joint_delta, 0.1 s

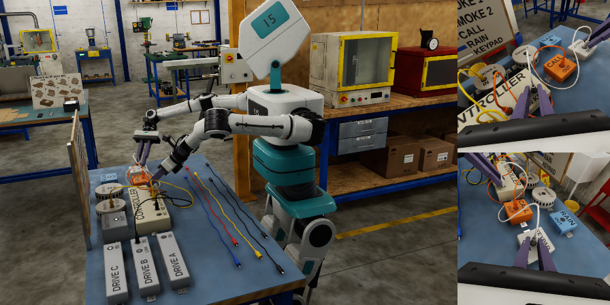R joints 76 62 -90 44 141 -71 -91, 577 -456 57, 37 61 -70, 86 -51 1, 20. L joints 101 -5 -120 86 49 -43 88, 557 -163 72, 60 -39 -69, -54 -84 0, 20. Torso joints 383. Base. Camera 659 1348 720, -26 -90 -34, -95 29 -4

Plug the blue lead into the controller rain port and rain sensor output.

R502506502501499494499500 L510501501508522495488507 B500500500
